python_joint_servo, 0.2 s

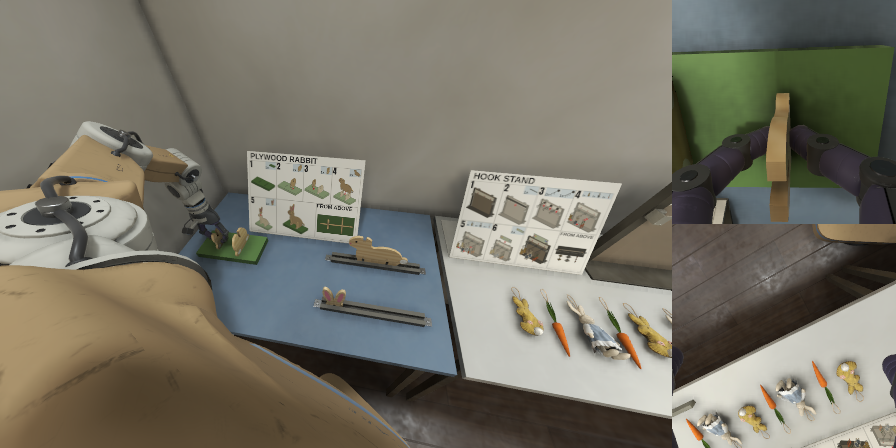R joints -30 146 27 97 -64 43 46, 391 -388 370, 0 0 -100, 0 100 0, 126, tips 0 -74 146, 0 74 147. L joints 74 79 -124 53 -43 28 17, 204 702 46, 2 -5 -100, -52 85 -5, 4, tips 0 11 145, 0 -11 146. Torso joints 546. Base. Head 40 46. Camera 79 54 657, 53 45 -72, 64 -76 0
right.servo_j([-0.527, 2.555, 0.479, 1.687, -1.120, 0.751, 0.808])
right.gripper.move(0.126)
right.move_thumb(0.000, -0.074, 0.146)
right.move_index(0.000, 0.074, 0.147)
left.servo_j([1.288, 1.387, -2.166, 0.917, -0.759, 0.491, 0.290])
left.gripper.move(0.004)
left.move_thumb(0.000, 0.011, 0.145)
left.move_index(0.000, -0.011, 0.146)
torso.move(0.546)
base.move(0.000, 0.000, 0.000)
head.move(0.701, 0.800)

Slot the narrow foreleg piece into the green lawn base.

left.gripper.move(0.015)
left.move_thumb(0.000, 0.019, 0.145)
left.move_index(0.000, -0.019, 0.146)
head.move(0.698, 0.801)
